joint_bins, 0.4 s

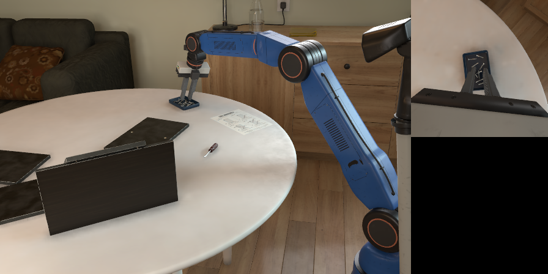R joints -12 35 61 0 61 -156, 1208 132 777, 37 8 -93, -18 -97 -16, 22. Camera -438 981 1457, 79 -45 -43, -51 -86 -4

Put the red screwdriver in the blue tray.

124 123 119 120 144 145 50
